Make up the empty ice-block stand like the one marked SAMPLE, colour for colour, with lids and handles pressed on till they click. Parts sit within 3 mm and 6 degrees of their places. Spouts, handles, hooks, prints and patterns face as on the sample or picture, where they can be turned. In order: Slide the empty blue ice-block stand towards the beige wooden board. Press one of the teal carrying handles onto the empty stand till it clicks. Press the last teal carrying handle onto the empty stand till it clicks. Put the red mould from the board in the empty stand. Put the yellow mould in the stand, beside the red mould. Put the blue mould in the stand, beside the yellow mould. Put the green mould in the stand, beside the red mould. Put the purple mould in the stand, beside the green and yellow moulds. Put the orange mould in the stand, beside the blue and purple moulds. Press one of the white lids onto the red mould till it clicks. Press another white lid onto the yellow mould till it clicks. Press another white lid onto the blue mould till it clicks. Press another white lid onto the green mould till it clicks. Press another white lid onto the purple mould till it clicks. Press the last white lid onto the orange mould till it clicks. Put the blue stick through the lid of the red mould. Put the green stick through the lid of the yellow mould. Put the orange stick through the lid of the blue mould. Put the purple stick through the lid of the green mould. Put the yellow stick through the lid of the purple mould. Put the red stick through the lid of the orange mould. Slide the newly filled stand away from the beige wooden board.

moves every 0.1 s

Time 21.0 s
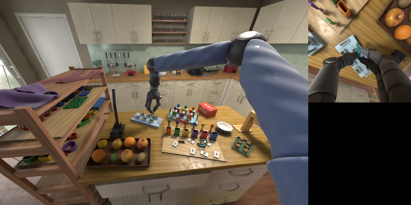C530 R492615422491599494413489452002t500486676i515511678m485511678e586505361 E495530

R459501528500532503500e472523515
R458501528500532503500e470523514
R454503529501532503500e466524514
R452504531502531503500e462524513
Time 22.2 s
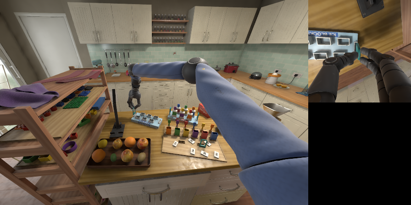C530 R450627451482598506409481537002t500486676i515511678m485511678e546528372 E495530

R499499498
hold
R499499499500500499500
R500500499500500497500
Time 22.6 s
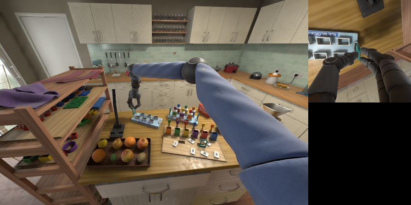C530 R450627451482598506409481537002t500486676i515511678m485511678e546528372 E495530

R500502499499501495500
R499503499499501496500
R499504499
R500505498500500499500
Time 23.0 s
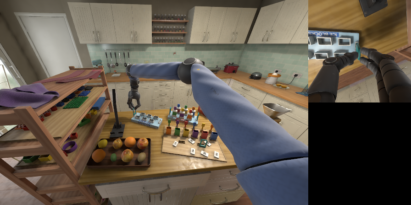C530 R451629451487599505409486538002t500486676i515511678m485511678e541528372 E495530

R501505499
R499504499
R499504499
R499504498
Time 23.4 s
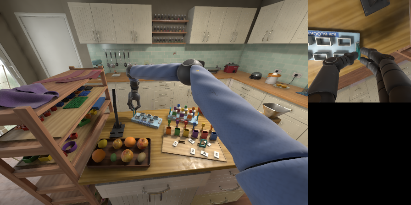C530 R451631451487599505408486538002t500486676i515511678m485511678e541530372 E495530

R499504498
R499504499
R499504499
R499498498
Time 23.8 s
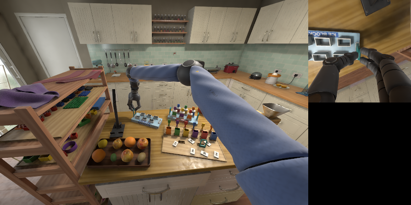C530 R451632452487599506409486538002t500486676i515511678m485510678e541530372 E495530

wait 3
R499499499
hold
Rt500504499i500496499m500496499
Rt500501500i500499500m500499500
R499498499t500499500i500501500m500501500
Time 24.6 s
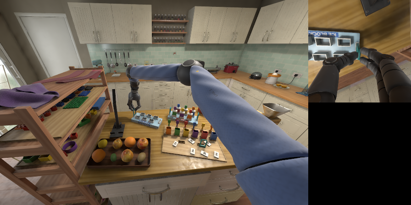C530 R451632452487599505408486538004t500485677i515511678m485511678e541530372 E495530

Rt500497500i500503500m500503500
R499498498t500496500i500504500m500504500
R499498498t500493500i500508500m500509500
Rt500489500i500513500m500513500
Rt500492500
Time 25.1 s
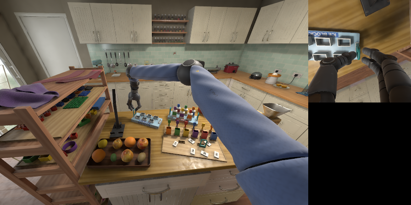C530 R451632451487599505408486538019t500477677i515519678m485519678e541530372 E495530

hold
hold
R500492498
R503486496500499500500
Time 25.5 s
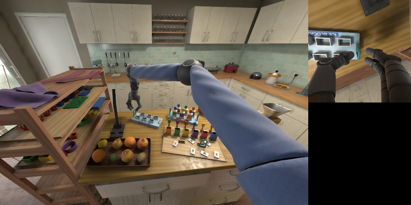C530 R451631451487599505408486538031t500473677i515526678m485526678e541529372 E495530

R515482489500496500500
R528483480500493499500
R542487473499490499500
R549492467499486499500e555486496
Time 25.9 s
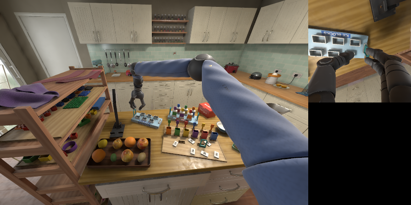C530 R462624444488599505405487529031t500473677i515526678m485526678e556524371 E495530

R553495465499483499500e557486493
R553497464498481498500e554489491
R553499464498479498500e551491489
R553500464498478497500e549491487
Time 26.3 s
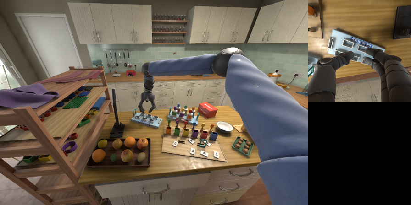C530 R484623430489599501401489503031t500473677i515526678m485526678e581517367 E495530

R553499464499477497500e548489484
R553499464499476497500
R554499464499475497500
R554499464499475497500
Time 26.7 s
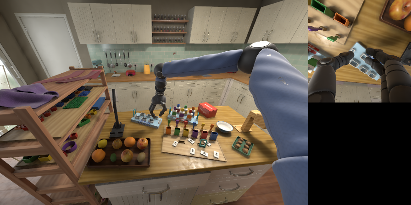C530 R507623415492600499405492469031t500473677i515526678m485526678e602512359 E495530

R554499464499475498500e544491477
R553499464500475498500
R553498464500475497500
R553498464500475497500
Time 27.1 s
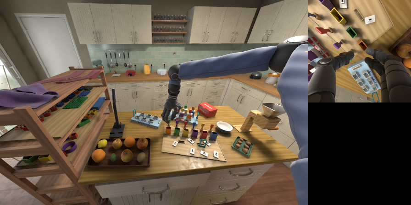C530 R530623401496600498423496437031t500473677i515526678m485526678e622509348 E495530

R553499464500476498500e545497468
R553500464500477498500e547499465
R553500464501479498500e545503464
R553502464501480498500e547508461
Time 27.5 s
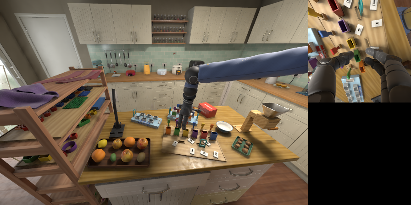C530 R552624387499600499448499415031t500473677i515526678m485526678e642508333 E495530

R553503464500482499500e546512459
R551506465500484499500e545517458
R545509470500487499500e539519462
R537511475500491499500
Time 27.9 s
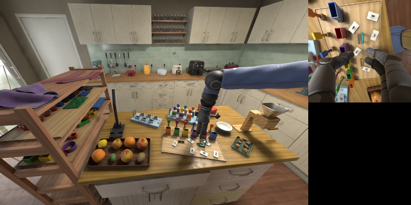C530 R574627373499600501469500405031t500473677i515526678m485526678e661514316 E495530

R523512484500495499500
R510511491
R503506497500499499500
hold
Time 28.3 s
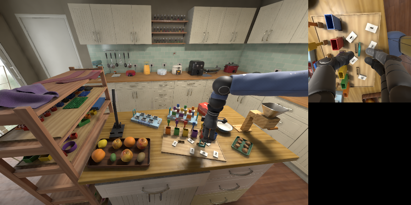C530 R580631369500600501474501403031t500473677i515526678m485526678e667519310 E495530

R499498498500500499500
hold
R499499499t500505500i500495500m500495500
R499503499499502500500t500506500
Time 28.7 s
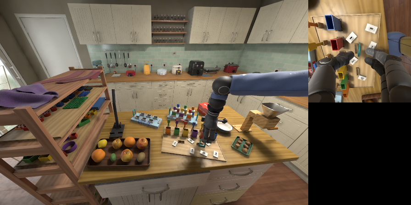C530 R581631369500600501474501403029t500474677i515526678m485525678e666519310 E495530

R499508499499503499500t500506500i500495500m500495500
R499511499500503499500t500506500i500495500m500495500
R499511499500501500500t500506500i500495500m500495500
R500508498t500506500i500495500m500495500
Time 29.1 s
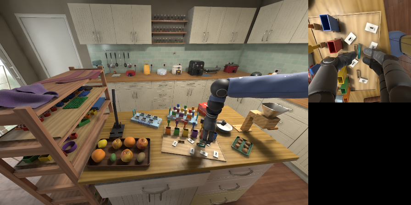C530 R581636369501600500471500404015t500481677i515519678m485519678e666520312 E495530

R500505498t500506500i500495500m500494500
Rt500506500i500495500m500495500
Rt500506500i500495500m500494500
Rt500501500i500494500m500498500
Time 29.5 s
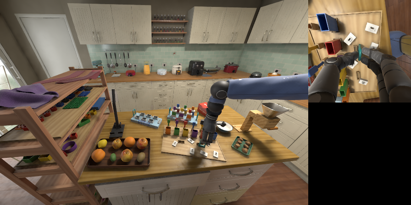C530 R581638368501600500471500404005t500487677i515515679m485514679e666521312 E495530

Rt500503498i500498499m500497499
Rt500506497i500496498m500496498
Rt500510495i500495497m500494497
Rt500509496
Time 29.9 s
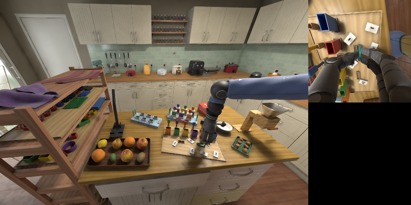C530 R581638368501600500471500404003t500488677i515513678m485513678e666521312 E495530

Ri500494497m500493497
R498497499
R498492499i500494498e501496497
R498485500
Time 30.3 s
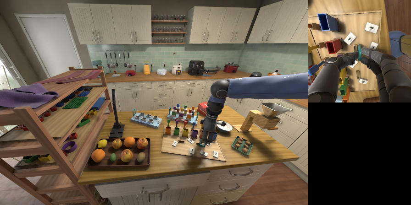C530 R581636368501600500471500404003t500488676i515514678m485513678e666520312 E495530

R495472503500499500500
R489462508500497500500
R477460517499491500500e480474514
R464463528498485500500
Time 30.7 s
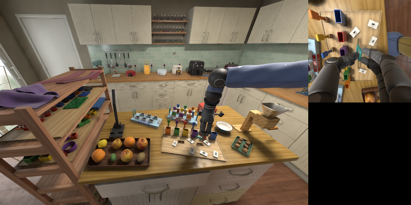C530 R574622374500600499480499402003t500488676i515514678m485513678e661513314 E495530

R456471536497479500500
R453479538496474500500
R453486538496471500500e447479540
R454489536497470500500e443480538
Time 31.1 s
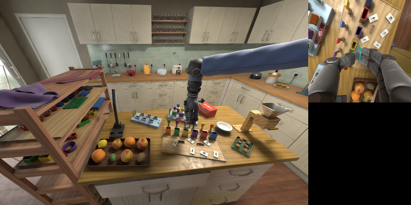C530 R555614390502600493518493402003t500488676i515514678m485513678e640501331 E495530

R456492534497469499500e442484536
R457494534497469499500e440487534
R456496535497469499500
R455497535498469498500
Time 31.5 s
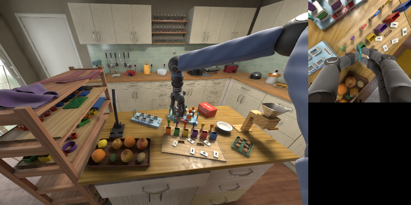C530 R537612405508599490560487421003t500488676i515514678m485513678e614494345 E495530

R453499536498469497500
R452500537498470497500
R452506537499473498500e427501522
R455515535500477498500
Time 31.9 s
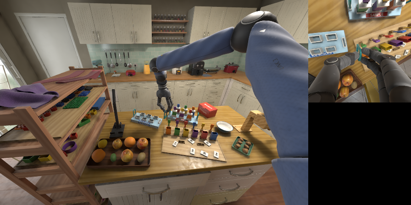C530 R517614421516598491586482452003t500488676i515514678m485513678e583492356 E495530

R466525527500484498500
R478531517501491499500
R491528508
R498518502
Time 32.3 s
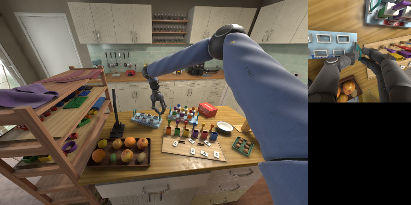C530 R509626428518598493591480463003t500488676i515514678m485513678e567499362 E495530

R500508498t500507497i500493497
R499501498501500500500
hold
hold
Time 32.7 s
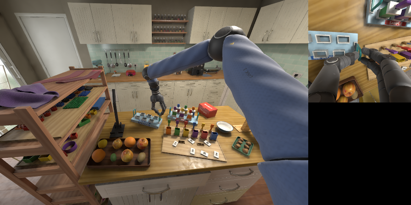C530 R509627428518598494591481463002t500488676i515514678m485513678e567501363 E495530

hold
R499501498501499501500
R497503498503499501500
R498504499
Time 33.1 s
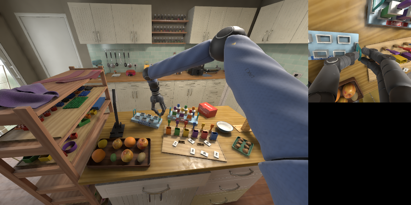C530 R508628428517598496591482463002t500488676i515514678m485513678e568501363 E495530

R498504499
R499504499
R499504499
R500504499
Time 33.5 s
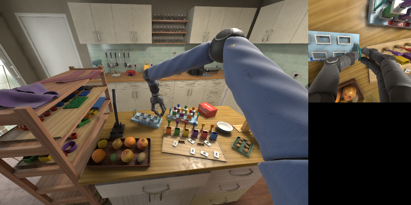C530 R508631428517598496591483463002t500488676i515513678m485513678e569502363 E495530

R500505498
R499505498
R499504499
R499504499
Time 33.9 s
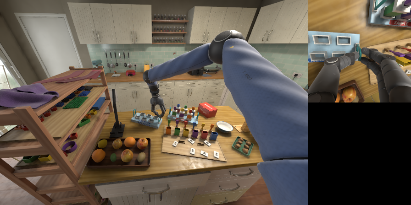C530 R508633428517598496591483463002t500489676i515513678m485513678e569504364 E495530

R499505499
R499498499
hold
hold
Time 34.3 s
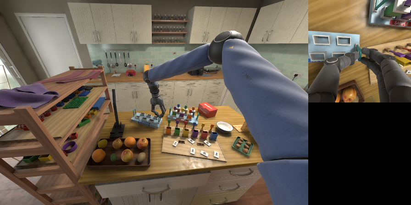C530 R508633428517598496591483463002t500488676i515513678m485513678e568504364 E495530

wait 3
R499498498t500505498i500495498m500495498
Rt500501500i500499500m500499500
R499497498t500499500i500501500m500501500
Rt500498500i500502500m500502500
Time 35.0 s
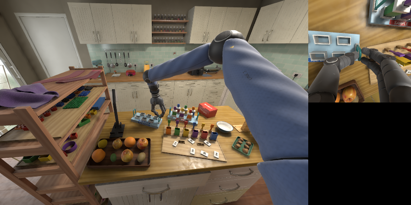C530 R508632428517598496591483463005t500487677i515514678m485514678e569503364 E495530

Rt500497500i500504500m500504500
Rt500495500i500505500m500505500
Rt500487500i500512500m500512500
Ri500509500m500509500
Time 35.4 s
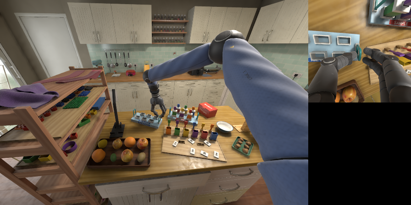C530 R508632428517598496591483463021t500478677i515522678m485522678e569503364 E495530

Rt500491500m500507500
hold
R499497499t500496500i500503500m500504500
R499492499t500493500i500507500m500507500
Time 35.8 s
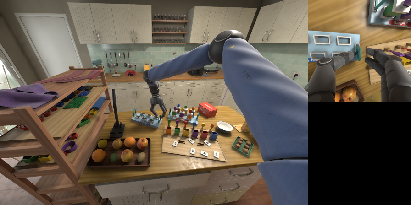C530 R508632428517598496591483463033t500471677i515527678m485527678e569503364 E495530

R501486498
R509481494500502500500
R519479489500506501500t500498500
R533483482501512502500
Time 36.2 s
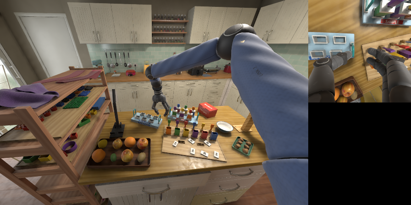C530 R514625425516599496589484458044t500466677i515533678m485532678e575499361 E495530

R546489477501517502500
R554495473501523502500e564503484
R556497471501527503500e568506480
R554498471502530503500
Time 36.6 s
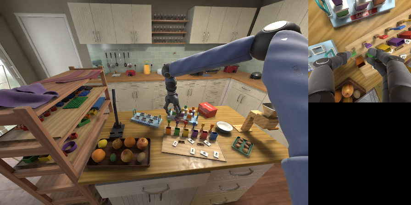C530 R537623414510599494570489429045t500466677i515533678m485533678e602499353 E495530

R553499471502531503500
R552500472502531502500
R553501472502531502500e563515467
R553502472503530502500e561516463
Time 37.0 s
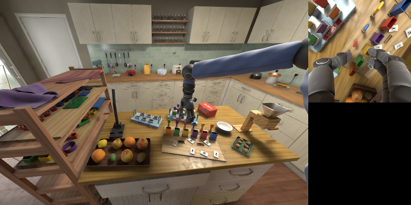C530 R559624403503600495531494405045t500466677i515533678m485533678e631505340 E495530

R554503471503530501500e559519460
R555506471503528500500e555521459
R553509472503524500500e549522459
R544512476502518500500
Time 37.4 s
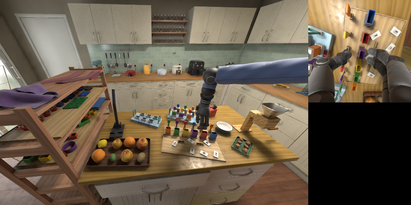C530 R582627392500600500493500400045t500466677i515533678m485533678e655512322 E495530

R535515481501513499500
R521514488500507499500
R509512494500503499500
R502506497
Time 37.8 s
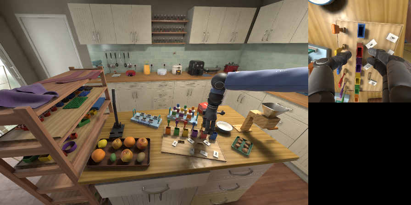C530 R590633388500600500483500401045t500466677i515533678m485533678e663519315 E495530

hold
hold
hold
R499499499
Rt500504500i500496500m500495500
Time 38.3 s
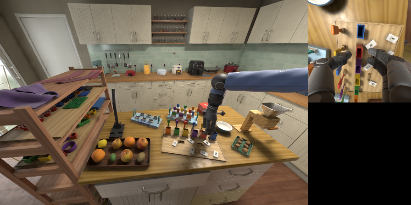C530 R591634388501600500483500401045t500466677i515533678m485533678e664519315 E495530

R498503499t500505500i500495500
R498508499t500505500i500495500m500495500
R498511499t500505500i500495500m500495500
R499511499t500505500i500495500m500495500e502505501
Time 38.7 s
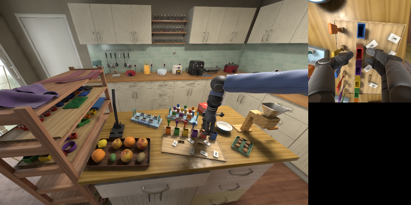C530 R590637388501600500483500401034t500471677i515528678m485527678e663521316 E495530

R499509498t500505500i500495500m500495500e502503500
R499506498t500505500i500495500m500495500
Rt500505500i500495500m500495500
Rt500505500i500495500m500495500
